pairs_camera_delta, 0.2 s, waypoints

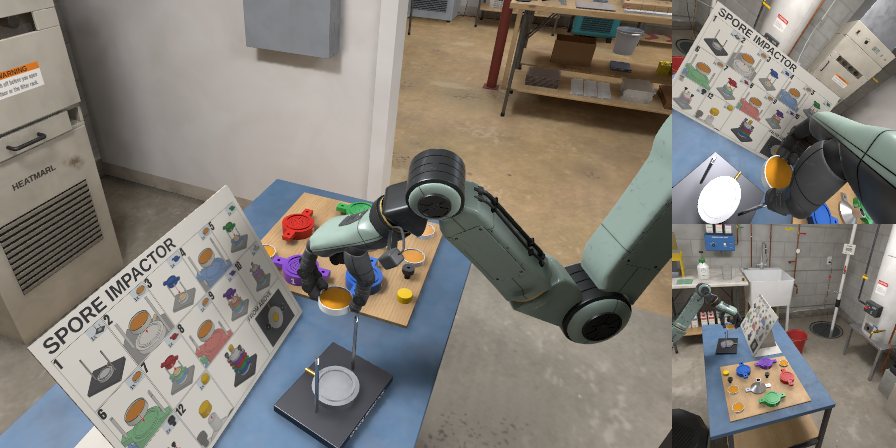R 1 110 777, -3 82 58, -87 -31 39, 48, tips 21 22 149, 31 89 150, 8 88 150, -13 51 68. Base. Camera 1520, 3 -82 -57

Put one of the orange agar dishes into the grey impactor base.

position x=+3 y=+42 z=-20 rotation rx=-0.4 ry=-1.6 rz=-1.2 grip=-15 thumb thumb_x=+1 thumb_y=+10 thumb_z=-1 index index_x=-1 index_y=-6 index_z=-1 middle middle_x=+0 middle_y=-5 middle_z=-1 ring ring_x=+0 ring_y=+0 ring_z=+0 | base forward=+0 left=+0 turn_left=+0.0
